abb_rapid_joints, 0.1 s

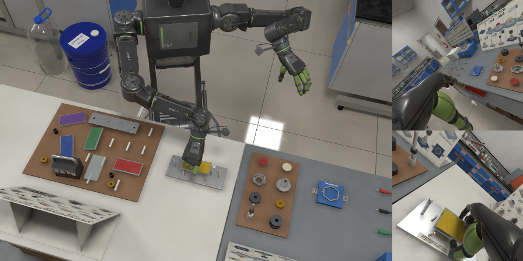R joints 83 1 -93 63 48 -83 89, 607 21 56, -1 -1 -100, 93 -37 -1, 34, tips 15 13 113, 15 80 114, 6 45 63, -10 43 56, -22 42 51. L joints 11 85 17 133 56 -95 64, 400 422 269, 22 13 -97, -83 -49 -26, 96, tips 15 12 123, 21 -106 124, 4 -106 125, -13 -107 122, -28 -104 102. Torso joints 420. Base. Camera 1397 -103 1510, -55 8 -83, 12 99 2
T_ROB_R: MoveAbsJ [82.5,0.8,-92.9,63.3,47.8,-82.8,88.9], vmax, fine, tool0;
T_ROB_R: g_MoveTo 34.2;
T_ROB_R: Set_thumb [15.4,13.4,113.2];
T_ROB_R: Set_index [15.4,80.0,113.6];
T_ROB_R: Set_middle [6.3,45.1,63.0];
T_ROB_R: Set_ring [-10.5,43.2,56.1];
T_ROB_R: Set_little [-22.0,41.9,50.5];
T_ROB_L: MoveAbsJ [10.9,85.2,16.9,133.5,56.0,-94.8,64.0], vmax, fine, tool0;
T_ROB_L: g_MoveTo 96.0;
T_ROB_L: Set_thumb [15.0,12.0,123.1];
T_ROB_L: Set_index [21.1,-105.7,124.2];
T_ROB_L: Set_middle [4.0,-106.2,125.3];
T_ROB_L: Set_ring [-12.5,-106.9,121.5];
T_ROB_L: Set_little [-28.1,-104.4,102.2];
Set_torso [420.2];
Set_base [0.0,0.0,0.0];

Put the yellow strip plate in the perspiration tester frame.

T_ROB_R: MoveAbsJ [82.1,0.9,-92.9,63.4,47.4,-82.6,89.4], vmax, fine, tool0;
T_ROB_R: g_MoveTo 19.3;
T_ROB_R: Set_thumb [16.4,32.2,109.3];
T_ROB_R: Set_index [17.9,61.5,108.1];
T_ROB_R: Set_middle [6.4,44.4,62.8];
T_ROB_R: Set_ring [-10.7,43.5,56.0];
T_ROB_R: Set_little [-21.7,41.9,50.5];
